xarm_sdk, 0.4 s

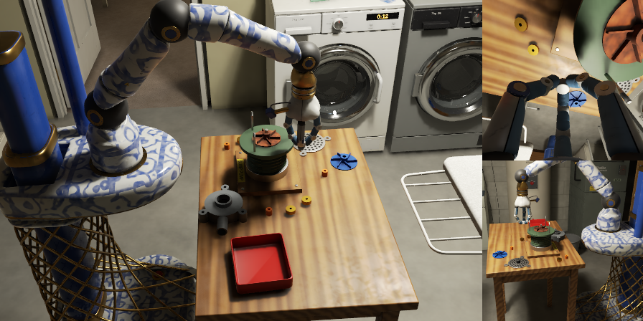R 566 -40 954, -1 1 -100, 20 98 1, 12, tips 0 -13 147, 12 6 146, -13 8 147. Base. Camera 410 -1197 1784, -1 80 -61, 100 -3 -4
arm.set_servo_cartesian([566.4, -39.8, 953.5, 179.7, -0.5, 168.6])
arm.set_gripper_position(75)
arm.move_thumb(0.0, -13.4, 146.6)
arm.move_index(12.4, 6.3, 146.0)
arm.move_middle(-12.9, 8.4, 147.1)
base.move(0.0, 0.0, 0.0)

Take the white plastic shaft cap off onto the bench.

arm.set_servo_cartesian([607.3, -68.4, 869.3, 179.7, 0.4, 164.7])
arm.set_gripper_position(0)
arm.move_thumb(0.0, -2.4, 140.6)
arm.move_index(-0.5, -0.7, 138.1)
arm.move_middle(3.1, -1.6, 138.1)
base.move(0.0, 0.1, 0.0)
